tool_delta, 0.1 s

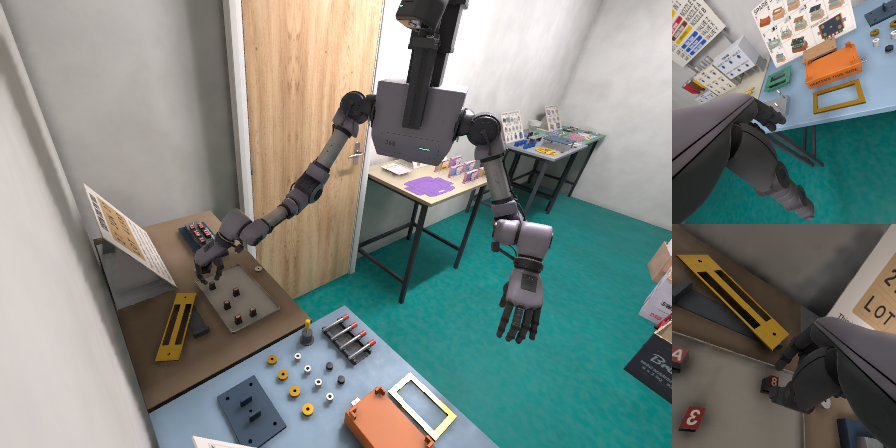R -367 745 838, 0 100 1, -91 0 -42, 10, tips 15 29 124, 22 65 126, 5 43 74, -11 40 66, -27 38 59. L 484 596 587, 0 100 0, 38 0 92, 96, tips 15 12 123, 26 -105 124, 5 -106 125, -16 -106 122, -40 -102 103. Base. Camera 795, 4 51 86, 100 -8 0

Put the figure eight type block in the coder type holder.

R500500501500500500498t501501500i500497500m500500500r500500500l500500500 L500500500 B500500500
